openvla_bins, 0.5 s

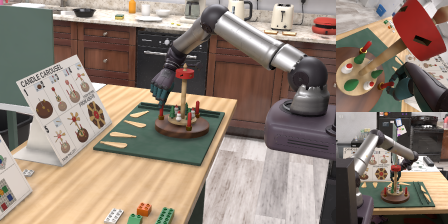R -25 -28 1856, -23 92 32, -33 24 -91, 2, tips 15 34 124, 16 59 125, 7 45 63, -11 43 56, -22 42 51. Base. Camera 689, 4 -94 -33

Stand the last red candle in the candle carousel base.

128 129 128 128 128 128 0 128 123 129 127 134 130 128 128 128 128 128 128 128 128 128 128 128 128
